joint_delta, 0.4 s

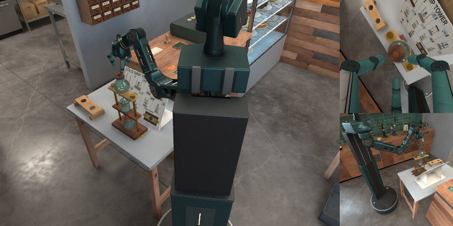R joints -46 56 92 24 -95 154, 456 467 484, 20 26 -95, -9 -96 -28, 55, tips 0 -36 152, 30 18 153, -31 18 152. Torso joints 723. Base. Camera -673 26 1181, 74 12 -66, 13 -99 -3

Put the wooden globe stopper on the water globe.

R509439678517474507505t500498500i503502501m498501500 B500500500
